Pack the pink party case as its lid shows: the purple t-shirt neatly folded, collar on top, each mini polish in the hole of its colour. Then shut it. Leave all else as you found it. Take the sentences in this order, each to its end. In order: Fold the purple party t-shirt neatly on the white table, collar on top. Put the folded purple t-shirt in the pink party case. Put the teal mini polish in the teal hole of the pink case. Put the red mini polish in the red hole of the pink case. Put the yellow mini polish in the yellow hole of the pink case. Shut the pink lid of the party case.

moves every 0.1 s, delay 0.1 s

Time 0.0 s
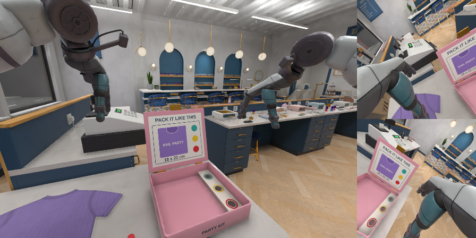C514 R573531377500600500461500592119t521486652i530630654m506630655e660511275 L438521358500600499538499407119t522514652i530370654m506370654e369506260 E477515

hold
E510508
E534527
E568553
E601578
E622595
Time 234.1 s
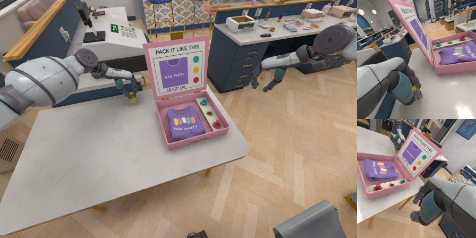C551 R595600381500600500423500564025t521535654i530581655m506581654e669534268 L433628396517598487424505435009t522459653i530434654m506426655e370565282 E480552

hold
L500500500
hold
L500499497501499500500
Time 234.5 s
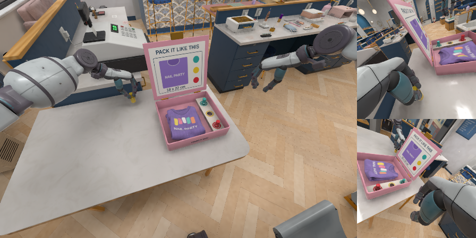C551 R595600381500600500423500564025t521535654i530581655m506581654e669534268 L433628395517598487424505435009t522459653i530434654m506426655e370565282 E480552

L499497493501497500500
L498496488501496500500
L499494486501495500500i500502499m500506497
L500494484501495500500e484493484
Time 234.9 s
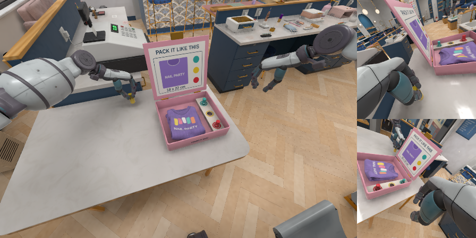C551 R595600381500600500423500564025t521535654i530581655m506581654e669534268 L433627392517598489427505432009t522459653i530434654m506426655e365564277 E480552

L501494484501495500500e484492484
L502494484501495500500e485492483
L503495483500494499500
L504493482501494499500
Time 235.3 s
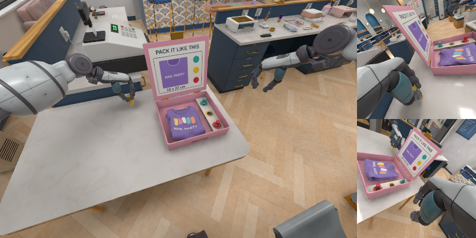C551 R595600381500600500423500564025t521535654i530581655m506581654e669534268 L433624385518598492433506426008t522459653i530434654m505427654e359561270 E480552

L504495481501494500500
L505494481501494500500
L505493481501493500500
L507494481501493500500e488489485
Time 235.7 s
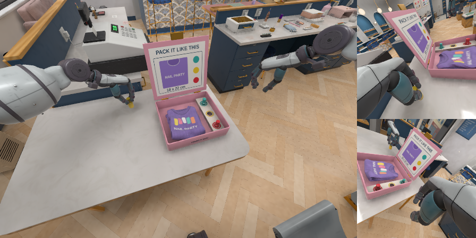C551 R595601381500600500423500564025t521535654i530581655m506581654e669534268 L435622378518598495440507420008t522459653i530434654m505427654e354559263 E480552

L508494480500492500500
L510494479500492500500
L513493479500492500500
L516493478500491500500
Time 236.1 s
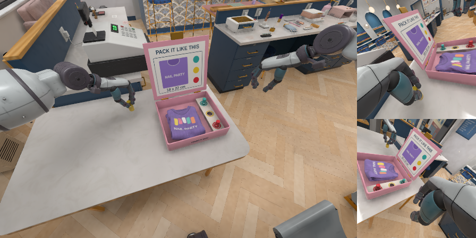C551 R595600381500600500423500564025t521535654i530581655m506581654e669534268 L439619369518598498449507414008t522459653i530434654m505427654e349554257 E480552

L520494478500491500500
L523495478500491500500
L526494480499490500500e500500500
L528494481499490500500e502501504
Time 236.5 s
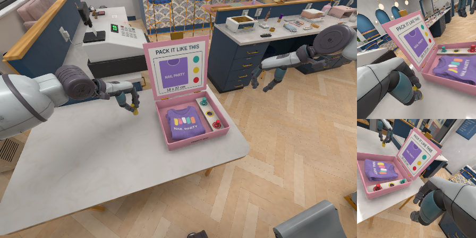C551 R595600381500600500423500564025t521535654i530581655m506581654e669534268 L448616361518598500462507408008t522459653i530434654m505427654e348554255 E480552

L529494484500490500500e504503507
L529497486500490500500
L528497490500490500500
L528499494500490500500
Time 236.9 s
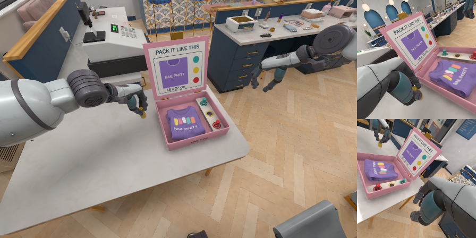C551 R595600381500600500423500564025t521535654i530581655m506581654e669534268 L460615355518598503475507403008t522459653i530434654m505427654e351557259 E480552

L528499498500490500500
L531500501500491500500
L534500504500491500500e524509532
L539500506500491500500e529509536
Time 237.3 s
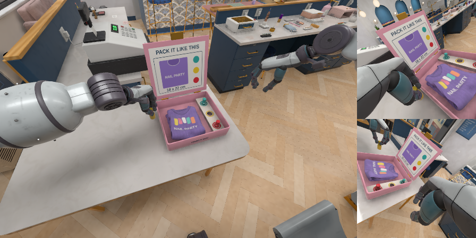C551 R595600381500600500423500564025t521535654i530581655m506581654e670534268 L472614356518598505489507401008t522459653i530434654m505427654e358562269 E480552

L542500507500491501500e533510538
L543500508500491501500e538511539
L544501509500491501500e541510539
L545500511500491500500e544509538
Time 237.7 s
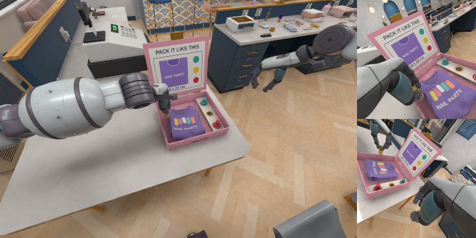C551 R595601381500600500423500564025t521535654i530581655m506581654e669534268 L489615359517598507502507400008t522459653i530434654m505427654e373566285 E480552

L546499511501491500500e546508537
L544500512501491500500e547507534
L542500512501491501500e548506531
L540499512500491500500e547505527
